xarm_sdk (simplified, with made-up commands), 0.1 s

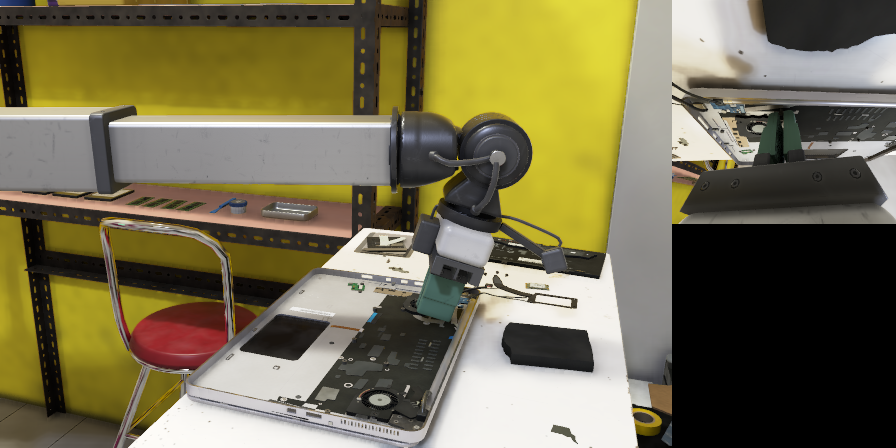R 422 936 27, -12 -24 -96, 90 -43 0, 5. Camera 1028 590 324, -90 33 -28, 35 94 1
arm.set_servo_cartesian([421.6, 936.4, 27.0, -179.8, 15.8, 64.6])
arm.set_gripper_position(44)

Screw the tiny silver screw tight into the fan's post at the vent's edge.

arm.set_servo_cartesian([417.6, 940.1, 27.3, -179.9, 15.8, 34.1])
arm.set_gripper_position(51)
